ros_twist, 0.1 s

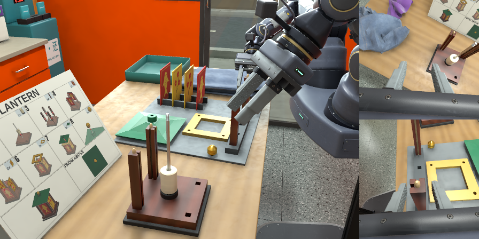R 314 -142 149, 21 76 -61, 96 -27 0, 44. L 412 463 336, 63 12 -77, 18 -98 0, 44. Base. Camera 480 995 582, 6 -89 -45, -100 -6 -1

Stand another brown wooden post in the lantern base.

right_twist: {linear: {x: 0.005, y: 0.009, z: -0.010}, angular: {x: 0.00, y: 0.00, z: 0.00}}
right_gripper: {position: 0.044}
left_twist: {linear: {x: 0.000, y: 0.000, z: 0.000}, angular: {x: 0.00, y: 0.00, z: 0.00}}
left_gripper: {position: 0.044}
cmd_vel: {linear: {x: 0.000, y: 0.000}, angular: {z: 0.00}}
